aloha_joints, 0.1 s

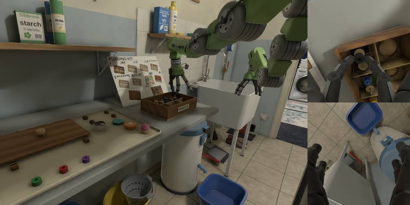R joints 62 18 5 94 113 156 5, 292 -584 61, 0 0 -100, 68 73 0, 126, tips 18 -74 147, 18 74 147, -18 74 147, -18 -74 147. L joints -32 50 10 33 153 112 158, 579 -158 93, -6 -16 -99, -95 31 1, 126, tips 18 103 129, 18 -103 128, -18 -16 154, -18 19 154. Torso joints 810. Base. Camera 7 697 331, 63 -71 -31, -74 -67 5
[-0.551, 0.880, 0.178, 0.581, 2.669, 1.960, 2.750, 1.00, 0.018, 0.103, 0.129, 0.018, -0.103, 0.128, -0.018, -0.016, 0.154, -0.018, 0.019, 0.154, 1.074, 0.308, 0.080, 1.634, 1.973, 2.726, 0.080, 1.00, 0.018, -0.074, 0.147, 0.018, 0.074, 0.147, -0.018, 0.074, 0.147, -0.018, -0.074, 0.147, 0.810, 0.000, 0.000, 0.000]

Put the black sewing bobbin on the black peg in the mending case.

[-0.549, 0.872, 0.180, 0.586, 2.670, 1.959, 2.748, 1.00, 0.018, 0.103, 0.129, 0.018, -0.103, 0.128, -0.018, -0.014, 0.153, -0.018, 0.017, 0.154, 1.073, 0.306, 0.081, 1.635, 1.971, 2.728, 0.079, 1.00, 0.018, -0.074, 0.147, 0.018, 0.074, 0.147, -0.018, 0.074, 0.147, -0.018, -0.074, 0.147, 0.810, 0.000, 0.000, 0.000]
